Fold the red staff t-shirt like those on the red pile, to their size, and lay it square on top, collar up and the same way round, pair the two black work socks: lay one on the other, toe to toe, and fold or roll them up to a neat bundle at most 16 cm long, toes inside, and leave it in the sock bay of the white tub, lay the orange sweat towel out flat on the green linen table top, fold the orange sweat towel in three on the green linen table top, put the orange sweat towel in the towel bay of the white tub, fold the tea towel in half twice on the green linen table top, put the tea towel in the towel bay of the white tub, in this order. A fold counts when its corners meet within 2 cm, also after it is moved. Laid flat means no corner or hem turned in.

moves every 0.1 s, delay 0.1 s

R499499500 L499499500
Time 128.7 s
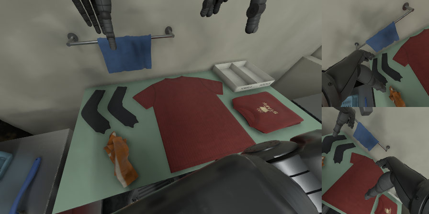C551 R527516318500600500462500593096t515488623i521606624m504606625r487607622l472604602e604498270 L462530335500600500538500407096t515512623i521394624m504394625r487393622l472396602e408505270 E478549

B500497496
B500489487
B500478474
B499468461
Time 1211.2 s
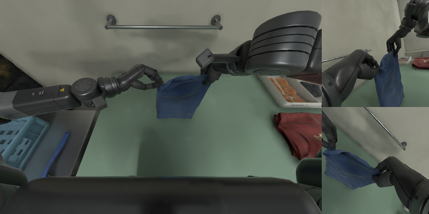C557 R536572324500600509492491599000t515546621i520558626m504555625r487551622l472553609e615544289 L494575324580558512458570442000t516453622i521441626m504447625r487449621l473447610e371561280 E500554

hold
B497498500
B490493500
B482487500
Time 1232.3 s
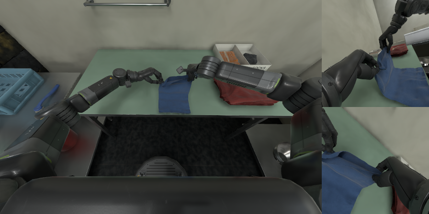C557 R537613372501599514497486599000t515547621i520558626m504555625r487550622l472553609e606564298 L495617371572570498438563454000t516453622i521441626m504447624r487449621l473447610e403591299 E500554

R501512475510500501500 L500508482505508503500
R500514476510500501500 L500511481505508503500
R500515476511499501500 L500511482505508503500
R500515477512499500500 L500511483505508503500
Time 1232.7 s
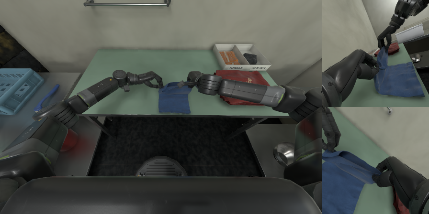C557 R537617362500596528497472596000t515547621i520558626m504555625r487550622l472553609e610569292 L495620364568573495430563467000t516453622i521441626m504447625r487449621l473447610e401591298 E500554

R500517478513499500500 L500511484506508503500
R499517480513499501500e505518487 L500512485506508503500
R499518480513498501500e504517487 L499513485505508503500
R500518481513498501500 L500513486505507503500
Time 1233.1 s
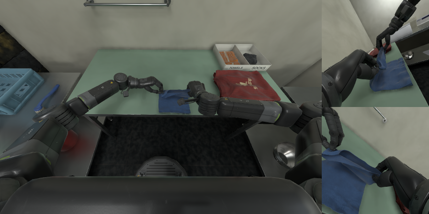C557 R537623355499590544496456590000t515546621i520558626m504555625r487550622l472553609e613576287 L495625358564576494424562479000t516453622i521441626m504447625r487449621l473447610e401593297 E500554

R500519481513498501500 L500514486505507502500
R500518482514498501500 L500514486506507502500
R500517483516498501500 L499514486505507502500
R500517483516498501500 L499513485505506502500
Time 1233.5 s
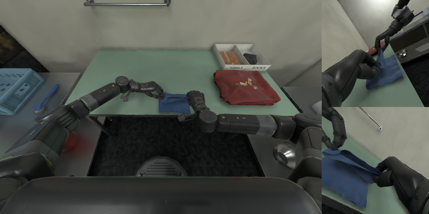C557 R537630348496581559495441581000t515546621i520558626m504555625r487550622l472553609e614584281 L495631353561579493421560491000t516453622i520441626m504447625r487449621l473447610e401595296 E500554

R499517484516498502500 L500514485505505502500
R499516485516498502500 L500514486505505501500
R498515486516498502500e493518494 L500513487504505501500
R499513488514498501500 L500512488504504501500
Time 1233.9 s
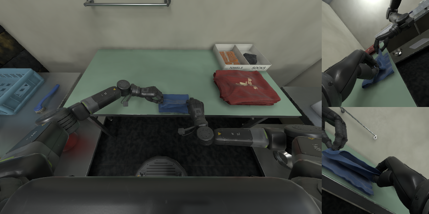C557 R537637343493567574494426567000t515546621i520558626m504555625r487550622l472553609e613592276 L495637347559581494419559501000t516453622i520441626m504447625r487449621l473447610e401597294 E500554

R499509491511498501500 L500508491503503501500
R499506494507499501500 L499505494502502501500
L499502497
hold
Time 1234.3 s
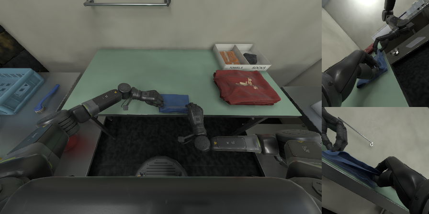C557 R536640340490555583494416554000t515546621i520558626m504555625r487550622l472553609e611597274 L495641344557582495419558507000t516453622i520441626m504447625r487449621l473447610e401598293 E500554

hold
L500499499
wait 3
R500499500
hold
hold
Rt503518491i500484494m501494497r500501500
R499498500t501507497i500490497m501497499r500504500l500503500
Rt500492502i501499499m500504500r500507500l499508500
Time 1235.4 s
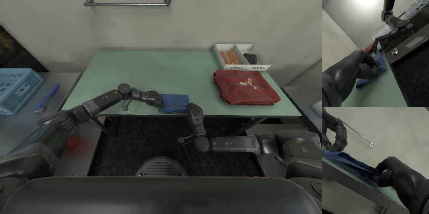C557 R536641340490554583494416554000t515546621i520558626m504555625r487550622l472553609e610597274 L494641344557582495418557507000t516453622i520441626m504447625r487449621l473447610e401598293 E500554

R499497501t499488503i500502500m500505501r500507499l500508500
R500497501t499486503i500504500m500506501r500508500l500506500
R500497501t500489501i500506500m500505500r500507500l501506500
R500497500t500495500m500504500
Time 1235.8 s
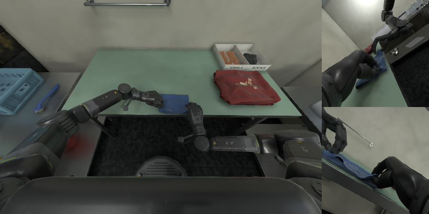C557 R536640341490554583494416554009t515535624i521559626m504559626r487559621l472561609e610597275 L494641344557582495418557507000t516453622i520441626m504447625r487449621l473447610e401598293 E500554

R501497499t500496500i500504500m500504500r500504500l500505500
R502497498t500497500i500504500m500504500r500504500l500504500
R504497497t500496500i500504500m500504500r500504500l500504500
R505497495t500496500i500504500m500504500r500504500l500504500
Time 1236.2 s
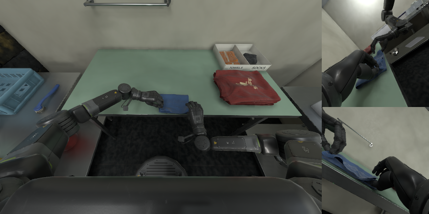C557 R537639341490554583494416554021t515529624i521565625m504565625r487565622l472567609e611596274 L494641344557582495418557507000t516453622i520441626m504447625r487449621l473447610e401598293 E500554

R506497493
R506497492t500497500i500503500m500503500r500503500l500503500
R507498491499500499500
R507498490498500499500t500498500i500502500m500502500r500502500l500502500
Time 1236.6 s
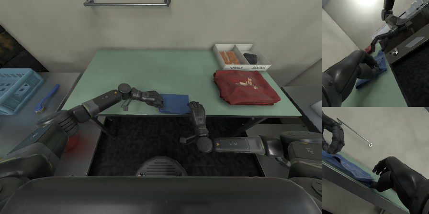C557 R539639339490554583494416554028t515525624i521569625m504568625r487569622l472571609e613595273 L494641344557582495418557507000t516453622i520441626m504447625r487449621l473447610e401598293 E500554

R506498489497500500500
R504497488497500500500t500498500i500501500m500501500r500501500l500502500
R503496487496500499500
R501496487496500499500i500501500m500501500r500501500
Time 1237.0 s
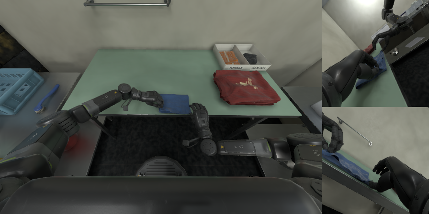C557 R541638335490557582494418557033t515523624i521571625m504571625r487571622l472573609e616593270 L494641344557582495418557507000t516453622i520441626m504447625r487449621l473447610e401598293 E500554

R501496489496500500500
R500497492
hold
hold
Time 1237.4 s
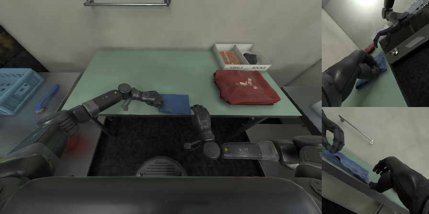C557 R542637330491561579493421561035t514522624i521572625m504572625r487572622l472574609e618592268 L494641344557582495418557507000t516453622i520441626m504447625r487449621l473447610e401598293 E500554

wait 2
L499498500t501486493i500514495m501503498r500499500l500499500
R499499499 L498497499t500501500i500505498m501497500r500494500l500495500
L497496499t499510502i500502499m500495500r500493500l499493500
L497496499501500501500t498517503i500496500m500490501r500490500l500494500
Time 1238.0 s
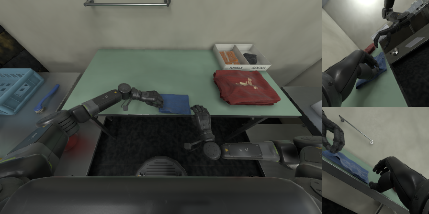C557 R542637330491561579493421561035t514522624i521572625m504572625r487572622l472574609e618592268 L494641344557582495418557507000t517454622i521441626m504446625r487447621l473445610e401598293 E500554

L497496500501500502500t499513502i500498500m500495501r500496500l500496500
L498495499500500503500t500510501i500494501m500494501r500493500l500493500
L498494499500500503500t500502500i500498500m500499500r500498500l500495500
L498491499t500505500i500494500m500495500r500494500l500493500
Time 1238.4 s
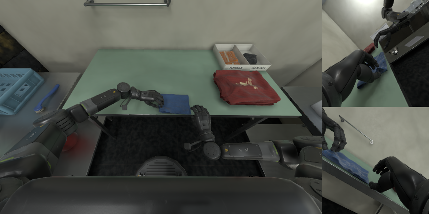C557 R542637330491561579493421561035t514522624i521572625m504572625r487572622l472574609e618592268 L493640344555583495417556507016t515469625i521439625m504438626r487438621l473438610e399596293 E500554

L497490499500500502500m500496500
L497491498500498502500t500503500
L498493496500496502500
L497492493500492503500t500501500i500499500m500499500r500499500l500498500
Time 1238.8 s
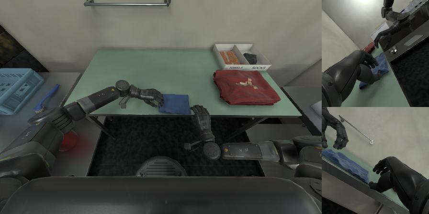C557 R542637330490561579493421561035t514522624i521572625m504572625r487572622l472574609e618592268 L492636343553585496415553507025t515473624i521433625m504433626r487433621l473431610e397594294 E500554

L496490491500489503500t500502500i500499500m500498500r500498500
L495489489500487503500i500499500
L495489489500488503500t500501500
L496490491500490503500
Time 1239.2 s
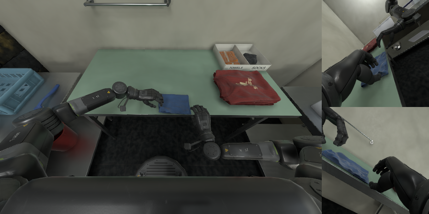C557 R542637330490561579493421561035t514522624i521572625m504572625r487572622l472574609e618592268 L491634341550587501413550498027t515475624i521432625m504432626r487431621l473429610e390590291 E500554

R500499500 L498493494500493502500
L499496496
hold
hold
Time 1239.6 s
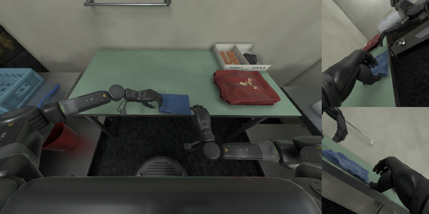C557 R542637330490561579493421561035t514522624i521572625m504572625r487572622l472574609e618592268 L490631338546588508413547487028t515475624i521432625m504431626r487431621l473429610e386585289 E500554

hold
hold
hold
L500499501
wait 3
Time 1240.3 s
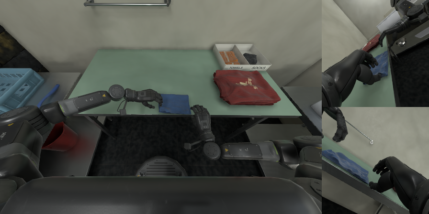C557 R542637330491561579493421561035t514522624i521572625m504572625r487572622l472574609e618592268 L490631339546588507413547487028t515475624i521432625m504431626r487431621l473429610e386585289 E500554

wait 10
R499499498500501499500 L499501501500500499500i500499500l500499500
R497500497m500501500r500501500 L499502503501501497500t500502500i500498500m500498500r500498500l500498500
R495500494499503500500e494505505 L500505507501502493500
R493501492499505500500t501499500i500501500l500501500 L502507509501503490500t500502500i500498500r500498500l500498500
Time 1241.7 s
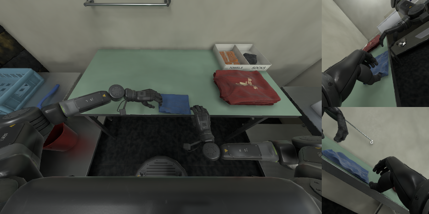C557 R541637330492561579493421561035t514522624i521572625m504572625r487573622l472574609e617592268 L490631339549587508414549488031t515476624i521430626m504430626r487430621l473428610e386586289 E500554

R492501490498506500500 L504509510501504488500t500502500i500498500m500498500l500498500
R492501490498506500500 L506510509502504488500r500499500
R492500490499506500500 L509510507502503491500
R493501490499505500500 L512509504501502495500
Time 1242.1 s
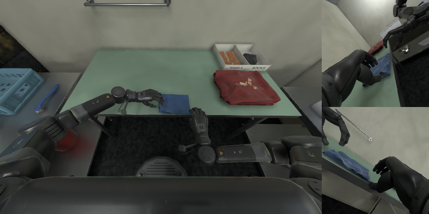C557 R539638326498563578498422563037t515521624i521573625m504573626r487573622l472575609e614596269 L492635343561579506422562493035t515478624i521428626m504428626r487428621l473426610e392597286 E500554

R494501492499504500500 L514507502
R496501494499503500500 L513507500
L510505499
L507503499
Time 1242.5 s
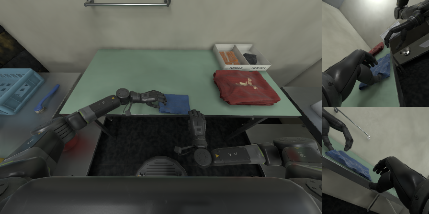C557 R537639323502564577502423564037t515521624i521573625m504573626r487573622l472575609e611601270 L497638344564577506423564494035t515478624i521428626m504428626r487428621l473426610e397601287 E500554

L503501500
L501502500
L500503500
L500503499
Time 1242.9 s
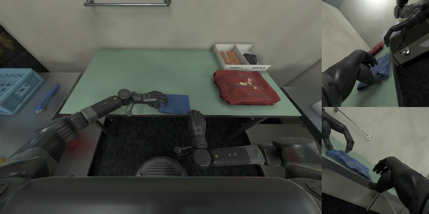C557 R537639323502564577502423564037t515521624i521573625m504573626r487573622l472575609e610601270 L499639344564577506423564494035t515478624i521428626m504428626r487428621l473426610e398602288 E500554

L500502500
L500502500
hold
R500499500
hold
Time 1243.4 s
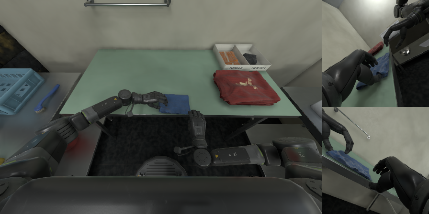C557 R537638323502564577502423564037t515521624i521573625m504573626r487573622l472575609e610601270 L499640344564577506423564494033t515477624i521428626m504428626r487428621l473426610e399603288 E500554

Lt501503501
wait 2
L499501499
L498501498t501504500
L496501496
L494501495
L493501494t500505501
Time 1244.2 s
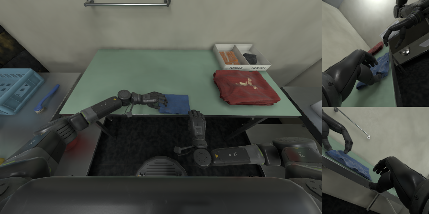C557 R537638323502564577502423564037t515521624i521573625m504573626r487573622l472575609e610601270 L498640343564577506423564494033t515476624i521428626m504428626r487428621l473426610e398603287 E500554

L492501493t500506501
L491501493
L491501493
L491501493t501507501
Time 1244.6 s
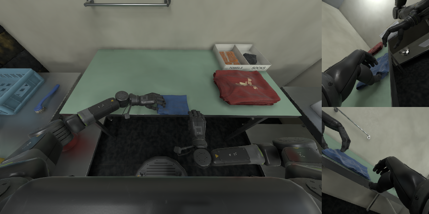C557 R537638323502564577502423564037t515521624i521573625m504573626r487573622l472575609e610601270 L495640341564577506423564494033t515476624i521428626m504428626r487428621l473426610e395602285 E500554

L491501493
L491501493
L492501494
L493501495t501507501
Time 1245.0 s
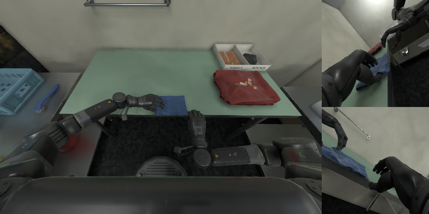C557 R537638323502564577502423564037t515521624i521573625m504573626r487573622l472575609e610601270 L492640339564577506423564494034t515477624i521428626m504428626r487428621l473426610e393602283 E500554

L495502496
L497502497t501508501
L498502498t501508500
hold
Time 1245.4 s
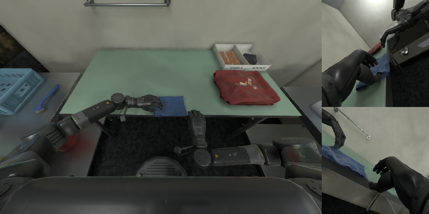C557 R537638323502564577502423564037t515521624i521573625m504573626r487573622l472575609e610601270 L491640338564577506423564494034t515477624i521428626m504428626r487428621l473426610e391602281 E500554

hold
Lt501509501
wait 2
R499499500 L497501498
R498499500 L496501498
R497500500500501500500 L494502497
R496500500t500499500l500501500 L493502497
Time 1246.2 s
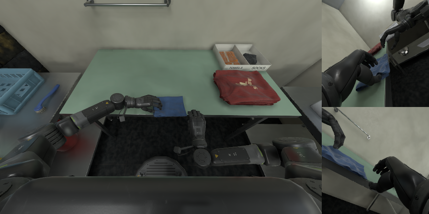C557 R537638323502564577502423564037t515521624i521573625m504573626r487573622l472575609e610601270 L490640338564577506423564494035t515478624i521428626m504428626r487428621l473426610e391601281 E500554

R496501500500502500500 L491502497
R496500500 L490502497
R495501500500502500500 L490502497
R495500500 L490502496
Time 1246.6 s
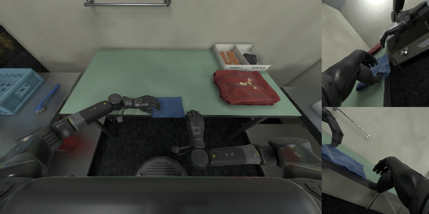C557 R535639323503564577503423564038t515520624i521573625m504573626r487573622l472576609e608603270 L487640337564577506423564494035t515478624i521428626m504428626r487428621l473426610e389601280 E500554

R495500500500502500500 L490502496
R496500500m500501500r500501500 L490502496
R495501500500502500500 L492502497t500509502
R495501500 L493502497
